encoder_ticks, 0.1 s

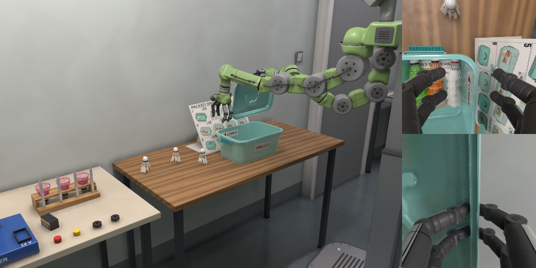R joints -26 2 49 76 -21 -70 51, 708 -50 407, 96 -15 -23, 23 -3 97, 0, tips 19 -4 143, 18 9 144, -18 9 144, -18 -4 143. L joints 4 58 16 27 147 111 -53, 746 237 231, 17 -4 -98, 96 -22 18, 65, tips 19 41 146, 18 -41 147, -18 -40 146, -18 40 147. Torso joints 775. Base. Camera -433 1781 791, 62 -72 -32, -76 -65 -1
1754,2069,2602,2913,1811,1249,2630,0,19,-4,143,18,9,144,-18,9,144,-18,-4,143,2099,2707,2229,2355,3721,3308,1447,65,19,41,146,18,-41,147,-18,-40,146,-18,40,147,775,0,0,2048

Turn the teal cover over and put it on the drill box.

1732,2096,2568,2894,1720,1268,2699,0,19,10,136,18,-15,129,-18,-16,128,-18,16,133,2099,2705,2231,2356,3721,3309,1446,66,19,40,146,18,-40,147,-18,-41,146,-18,40,147,775,0,0,2048
